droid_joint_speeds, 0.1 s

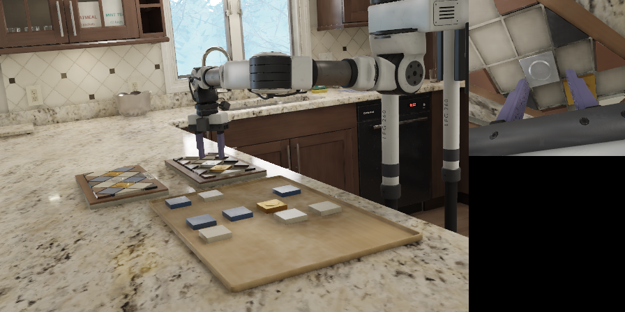R joints -1 96 92 98 84 87 46, 594 -388 51, 0 0 -100, -61 80 0, 54. Torso joints 688. Base. Camera 1201 925 348, -45 -87 -21, -88 48 -9

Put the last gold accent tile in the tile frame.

[-0.50, 0.05, -0.09, 0.42, -0.04, 0.03, 0.42, 0.45, 0.000, 0.000, 0.000, 0.00]
